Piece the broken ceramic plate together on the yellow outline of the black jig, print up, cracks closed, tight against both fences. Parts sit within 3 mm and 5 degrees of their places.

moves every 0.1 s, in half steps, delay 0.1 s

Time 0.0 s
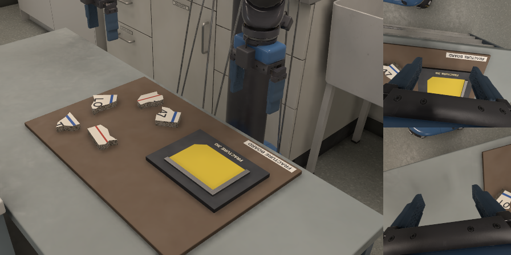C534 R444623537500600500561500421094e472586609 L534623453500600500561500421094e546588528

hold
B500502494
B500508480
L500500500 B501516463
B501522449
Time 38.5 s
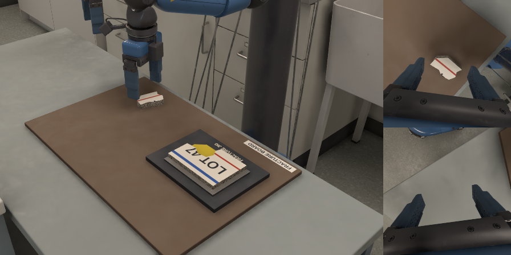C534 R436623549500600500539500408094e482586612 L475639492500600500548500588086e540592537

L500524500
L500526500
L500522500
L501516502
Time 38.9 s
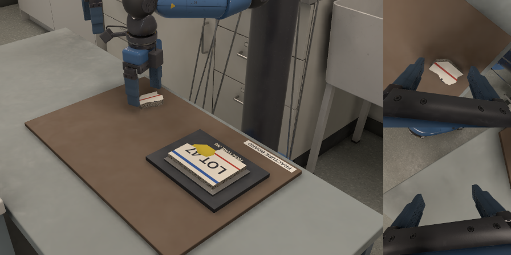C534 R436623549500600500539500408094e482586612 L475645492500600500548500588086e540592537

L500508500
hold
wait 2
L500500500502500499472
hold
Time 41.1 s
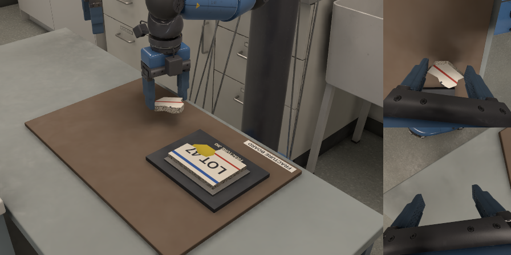C534 R436623549500600500539500408094e482586612 L492637468500600501593500537071e538592531

L571500402497580499500
L565498411497572499500
L556502425499560498500
L539508447499544498500
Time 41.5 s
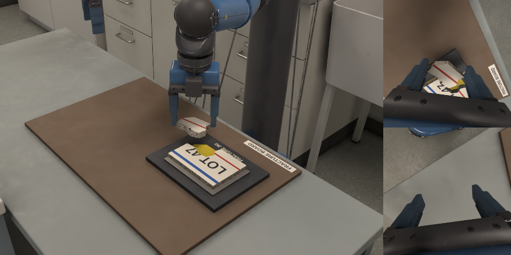C534 R436623549500600500539500408094e482586612 L506637449500600500599500484071e536590522

L525508469500526500500
L511504488500512500500
L501500497
hold
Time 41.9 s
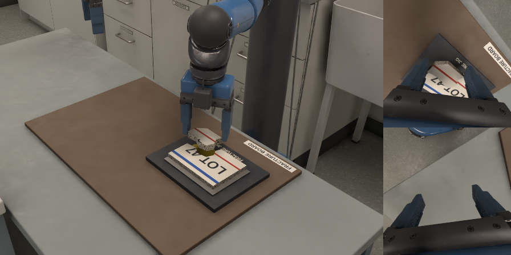C534 R436623549500600500539500408094e482586612 L510638444500600501596500472071e536590519

hold
L500504500
L500510500
L500516500
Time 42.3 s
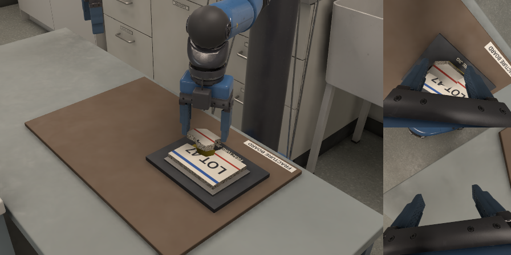C534 R436623549500600500539500408094e482586612 L509639444500600501596500472071e536590519

L500520500
L500516500
L500510500
L501506497
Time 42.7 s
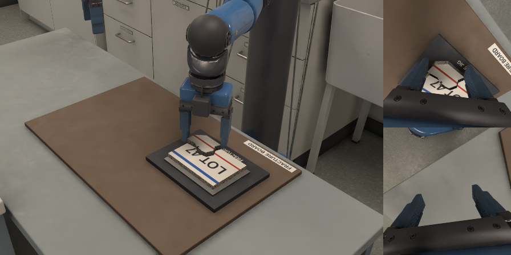C534 R436623549500600500539500408094e482586612 L509643444500600501596500472071e536590519

L499500496
L499498496
hold
hold
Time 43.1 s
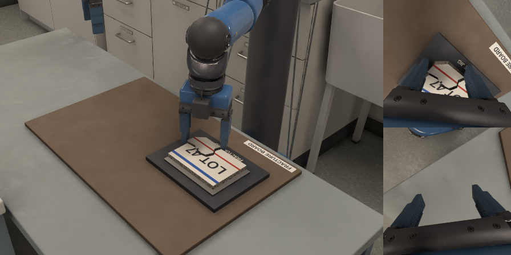C534 R436623549500600500539500408094e482586612 L509643443500600501596500472071e536589518

L502498499
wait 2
L500500500500500500510
L500500500500500500505
hold
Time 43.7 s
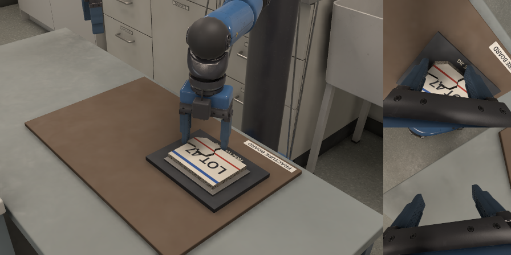C534 R436623549500600500539500408094e482586612 L509643443500600501596500472071e536589518

hold
hold
hold
L501496502
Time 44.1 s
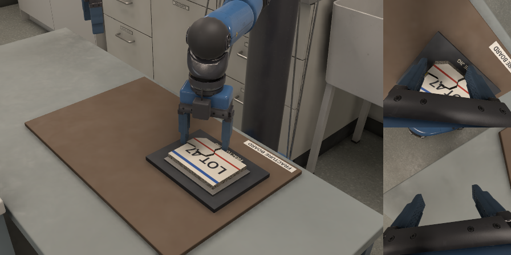C534 R436623549500600500539500408094e482586612 L509643443500600501596500472076e536589518

L501482502
L501472502
L507478507497494499500
L519492514500486500500
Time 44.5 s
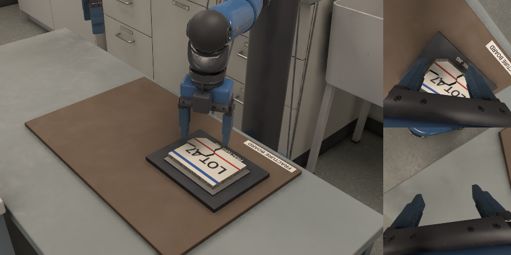C534 R436623549500600500539500408094e482586612 L510639444500600500596500473076e536590519

L536498524500476500500
L546500532500468500500
L539506529500472500500
L528510520500482500500
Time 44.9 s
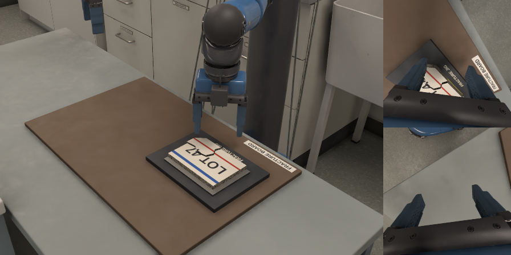C534 R436623549500600500539500408094e482586612 L518640449500600500600500493076e540591526

L514516510500490500500
L503520501
L499516491
L499506484
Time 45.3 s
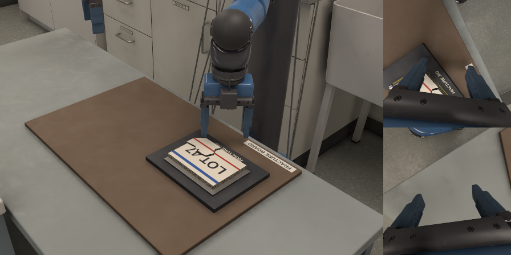C534 R436623549500600500539500408094e482586612 L520643450500600500600500498076e540591527

L500500486
L500500490
hold
hold
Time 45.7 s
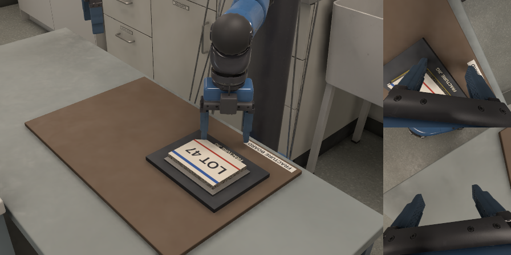C534 R436623550500600500539500408094e482586612 L520643448500600500600500497076e540591525

hold
L501496502
L501492504
L499482506
L499472503
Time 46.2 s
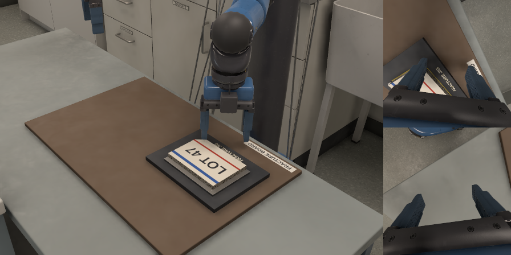C534 R436623549500600500539500408094e482586612 L520642448500600500600500497076e540591526

L498468494
L495468486
L491460472
L487450463
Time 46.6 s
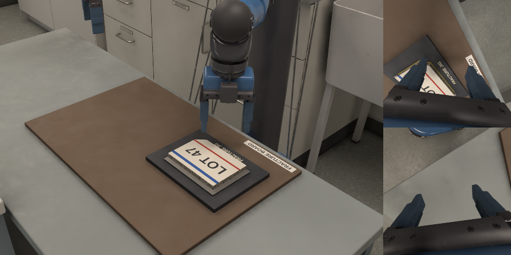C534 R436623550500600500539500408094e482586612 L519635446500600500600500498076e539590521

L486450459
L487456460
L490468471
L492480481
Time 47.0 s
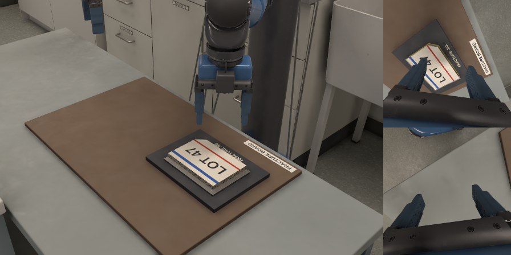C534 R436623549500600500539500408094e482586612 L516625438500600500600500498076e536588512

L496490491
L501496497
hold
hold
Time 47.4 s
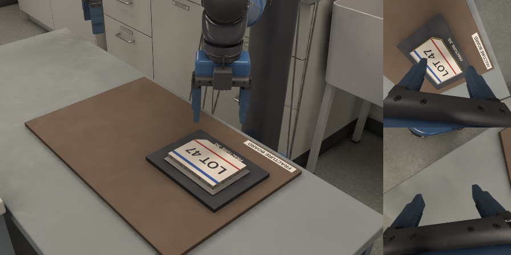C534 R436623549500600500539500408094e482586612 L516623436500600500600500498076e536587510

hold
hold
hold
hold
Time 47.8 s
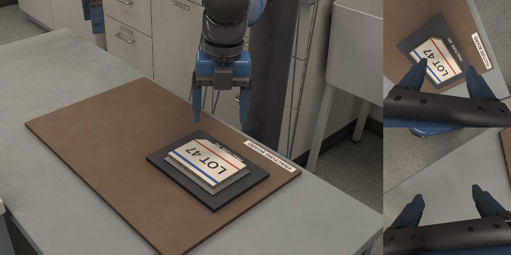C534 R436623549500600500539500408094e482586612 L516623436500600500600500498076e536587510

hold
hold
hold
hold
